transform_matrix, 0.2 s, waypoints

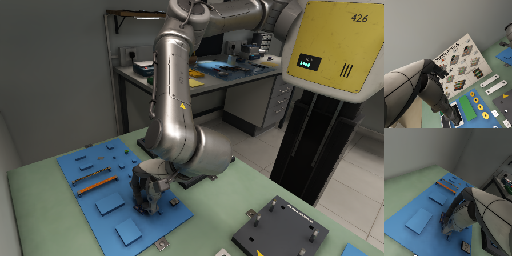R 688 -93 817, 20 -2 -98, 9 -100 3, 0, tips 18 41 122, 19 60 124, 7 47 69, -11 45 61. L 589 307 1111, 0 0 -100, -100 0 0, 104, tips 9 10 133, 25 -112 135, 7 -113 135, -11 -113 131. Base. Camera 850 219 1229, -60 -63 -50, -75 65 7
right matrix: 0.976 0.089 0.200 0.688 0.095 -0.995 -0.016 -0.093 0.198 0.035 -0.980 0.817; gripper: 0.000; thumb: 0.018 0.041 0.122; index: 0.019 0.060 0.124; middle: 0.007 0.047 0.069; ring: -0.011 0.045 0.061
left matrix: 0.000 -1.000 -0.003 0.589 -1.000 0.000 -0.001 0.307 0.001 0.003 -1.000 1.111; gripper: 0.104; thumb: 0.009 0.010 0.133; index: 0.025 -0.112 0.135; middle: 0.007 -0.113 0.135; ring: -0.011 -0.113 0.131
base: 0.000 0.000 0.000

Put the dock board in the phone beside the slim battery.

right matrix: 0.976 0.090 0.199 0.646 0.095 -0.995 -0.017 -0.096 0.196 0.035 -0.980 0.837; thumb: 0.019 0.047 0.120; index: 0.020 0.054 0.121; middle: 0.007 0.048 0.068
left matrix: 0.000 -1.000 -0.003 0.590 -1.000 0.000 0.000 0.306 0.000 0.003 -1.000 1.112
